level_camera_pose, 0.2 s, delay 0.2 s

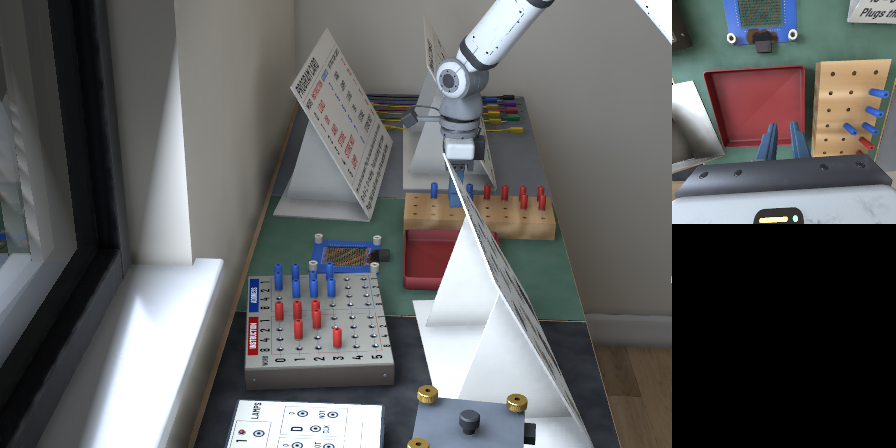R 208 770 1730, -1 100 0, 4 0 100, 18. Base. Camera 880, 0 43 90, 100 0 0
R552692682499600500504500600018 B500500500

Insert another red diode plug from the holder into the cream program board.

R573693699500600500508500600018
